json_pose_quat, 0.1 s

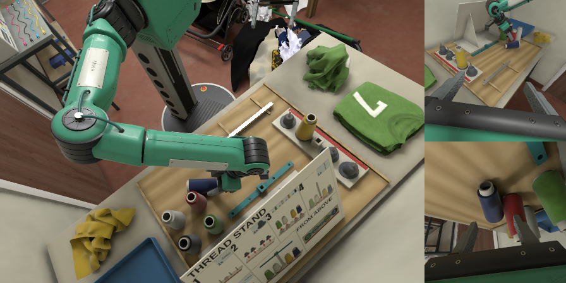R 509 -483 103, -52 -36 -77, 57 -82 0, 66. L 471 40 253, 22 -88 -41, -97 -21 -7, 110. Camera 704 -587 769, -35 30 -89, 86 49 -17
{"right": {"position": [0.509, -0.483, 0.103], "rotation": [0.101, 0.900, 0.279, -0.321], "gripper": 0.066}, "left": {"position": [0.471, 0.040, 0.253], "rotation": [0.318, 0.643, -0.541, 0.439], "gripper": 0.110}}

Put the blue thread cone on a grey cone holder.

{"right": {"position": [0.507, -0.483, 0.098], "rotation": [0.101, 0.900, 0.279, -0.320]}, "left": {"rotation": [0.318, 0.642, -0.541, 0.440]}}
